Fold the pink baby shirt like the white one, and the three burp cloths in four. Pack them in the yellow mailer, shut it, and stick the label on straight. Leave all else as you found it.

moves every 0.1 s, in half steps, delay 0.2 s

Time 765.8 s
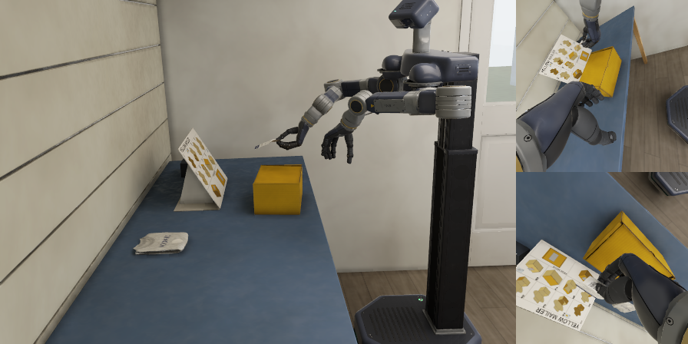C516 R521619764402517508517598499000t515544622i519554625m503554624r488551621l472553609e590578827 L571616674500600500555500416070t515496624i521410625m504410625r487410622l472409609e637558594

R508506487501502497500 L458500519500512500500t500494500i500503500m500502500r500503500l500502501
R507508485 L446502523500514500500t500498500m500503500
R506510485501500497500 L446504523500514500500t500492500i500504500r500503500l500501500e430508511
R508510487501500497500 L450502526500514500500t500499500i500502500m500503500l500501500
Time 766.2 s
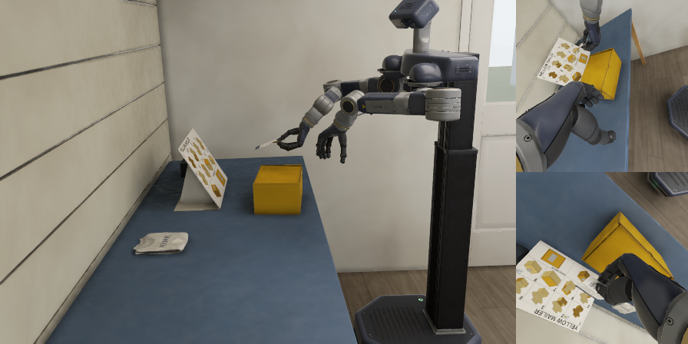C516 R522620761402519509519598499000t515544622i519554625m503554624r488551621l472553609e588578825 L563616677500600500549500413065t515492624i521413625m504412625r487412622l472411609e625560596

R510508486501502497500 L452502527499514503500t500493500i500503500r500503500l500502500
R510506486501502497500 L452502527501514502500t500501500m500502500
R509506484501502497500t500518491 L452502527501514502500t500494500i500503500r500502500l500502500
R509508484501500496500 L452504527500514500500t500502500m500502500e438508530
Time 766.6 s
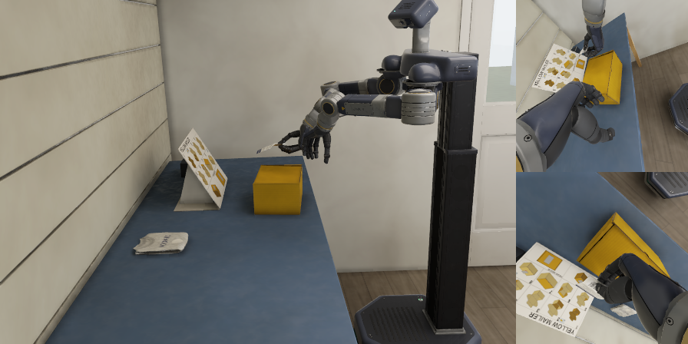C516 R523622758403521510521598500000t515544622i519554625m503554624r488551621l472553609e586579822 L551617682500600500539500408057t515488624i521416625m504415625r487415622l473414609e611563600

R507508485501500496500 L451506530500514500500t500500499i500502500m500503500r500502500l500502500
R508508487501502497500 L453506531500514500500t500497500i500503500m500502500r500502500
R508508487501502497500 L454504533501514502500t500499500i500502500m500503500r500503500l500502500
R508508487 L457506534501514502500t500494500i500503500
